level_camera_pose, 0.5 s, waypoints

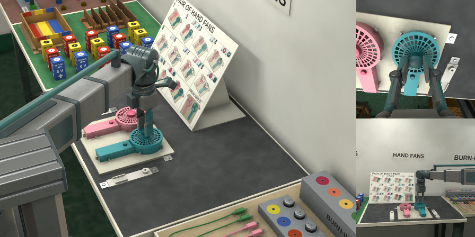R -105 1013 1390, 0 100 0, 57 0 -82, 27. Camera 1084, -1 58 82, 100 1 0
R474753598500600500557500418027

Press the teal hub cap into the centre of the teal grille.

R474758598500600500557500418016
